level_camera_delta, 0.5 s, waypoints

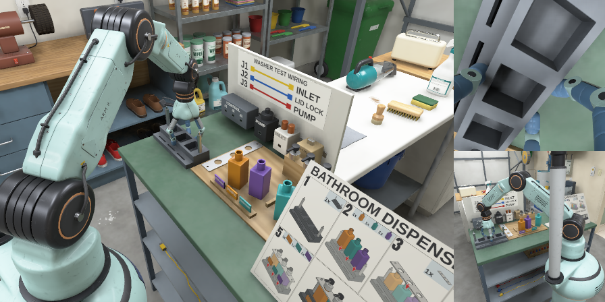R -137 643 973, -1 100 -1, 79 2 61, 60, tips 0 -54 147, 22 19 144, -24 19 145. Base. Camera 679, 0 59 81, 100 -1 0

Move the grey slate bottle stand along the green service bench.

R500500499500499500515t500492500i510505501m489505501 B500500500
